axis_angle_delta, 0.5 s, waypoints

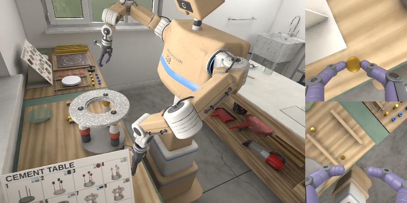R 367 -417 1104, 15 -15 -98, -70 -71 0, 37, tips 0 -27 130, 0 27 130. L 379 205 846, 16 -7 -98, -44 -90 0, 25, tips 0 16 145, 0 -26 146. Base. Camera 572 700 1634, -38 -72 -59, -91 41 8

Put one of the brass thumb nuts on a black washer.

right position: 0.0 0.0 0.0; gripper: 3.7; thumb: 0.0 -0.1 0.0; index: 0.0 0.0 0.0
left position: 0.1 -4.4 11.2; rotation: -0.02 0.00 -1.00 12.9; gripper: 0.9; thumb: 0.0 -1.9 -0.9; index: 0.0 3.0 -1.2
base: 0.0 0.0 0.0
